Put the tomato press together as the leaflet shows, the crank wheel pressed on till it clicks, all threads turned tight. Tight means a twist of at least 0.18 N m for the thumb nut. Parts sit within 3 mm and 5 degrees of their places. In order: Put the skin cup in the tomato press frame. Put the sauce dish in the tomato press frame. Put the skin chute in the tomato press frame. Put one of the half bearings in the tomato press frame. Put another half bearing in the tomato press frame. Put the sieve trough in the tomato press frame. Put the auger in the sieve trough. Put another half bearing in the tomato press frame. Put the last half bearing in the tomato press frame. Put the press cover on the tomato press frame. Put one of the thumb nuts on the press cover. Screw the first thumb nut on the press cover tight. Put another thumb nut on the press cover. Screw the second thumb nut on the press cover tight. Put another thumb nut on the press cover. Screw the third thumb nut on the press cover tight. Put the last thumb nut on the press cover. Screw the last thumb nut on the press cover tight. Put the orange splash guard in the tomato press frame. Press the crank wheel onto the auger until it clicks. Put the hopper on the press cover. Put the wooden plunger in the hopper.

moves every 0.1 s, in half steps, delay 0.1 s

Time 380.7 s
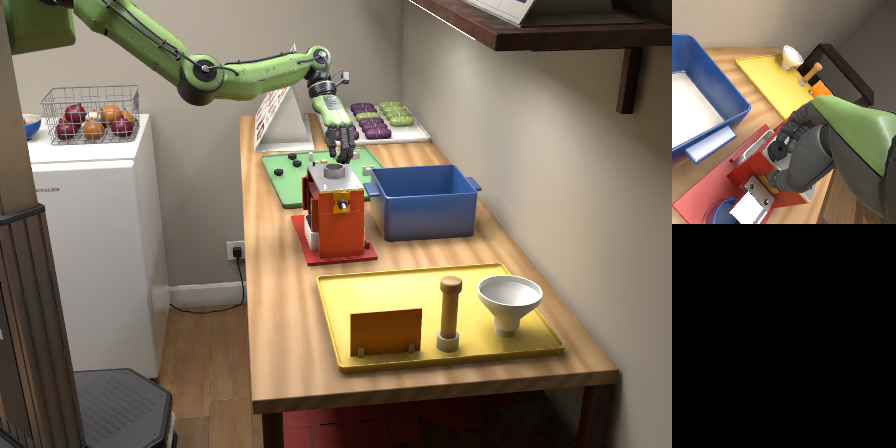C525 R500648668496600496544498410035t515522624i524575626m506570625r490541566e424601657

R490500501498502502500m500500499
R484500497496502504500i499494499m500501500
R500500480i499493499m500502501
R521500468498500504500i499492499m500502501
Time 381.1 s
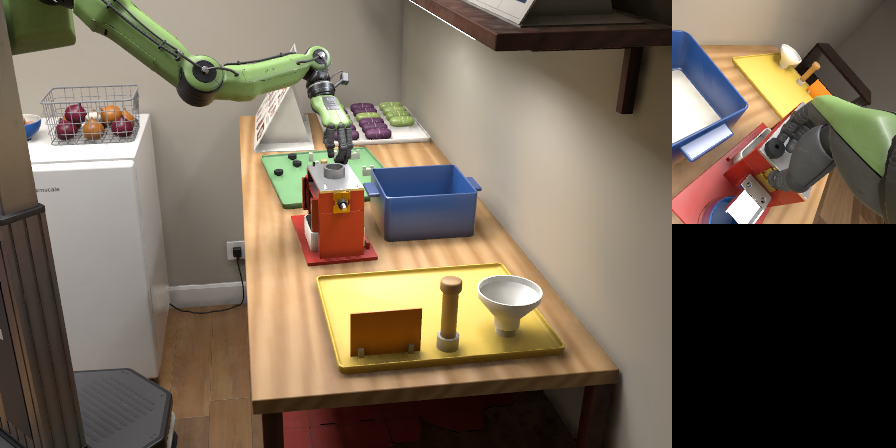C525 R500649665494600494544497410033t515522624i523569625m506571625r490541566e424601657

R529498482502500500500i500497500
R526498502506498496500i500502500
R523500510507498492500i501504500m500501500
R521498510507498492500t503502500
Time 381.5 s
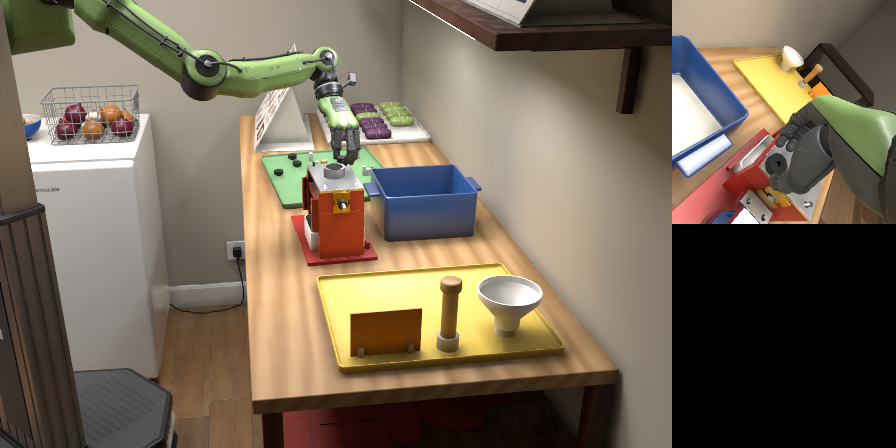C525 R505649665496600497545499410037t512519625i524570625m506572625r490541566e427599659

R510498525507500492500t504503500
R495500540507500492500t504504499
R484502529502500496500t501501500
R481500507498500502500
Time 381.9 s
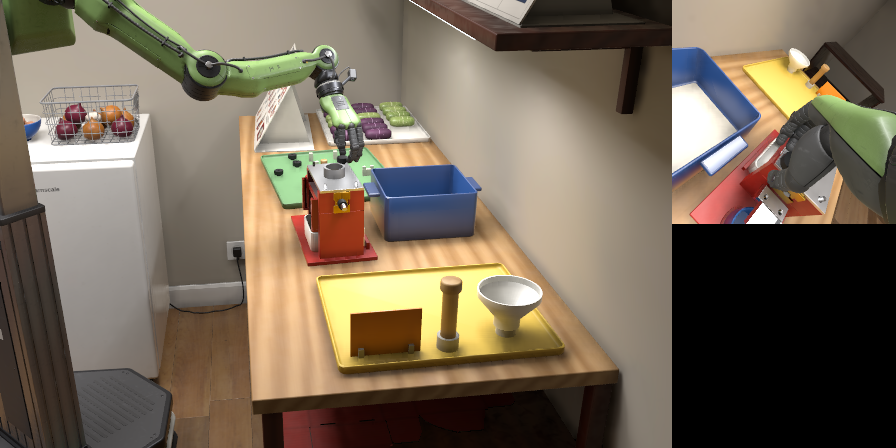C525 R505648670500600500545500411036t516523624i524571625m507575626r490541566e426600660

R480500494496500506500m500497500
R480500494496500506500t499500500m499495499
R480500494496502504500t499500500m499494499
R481500490496502506500
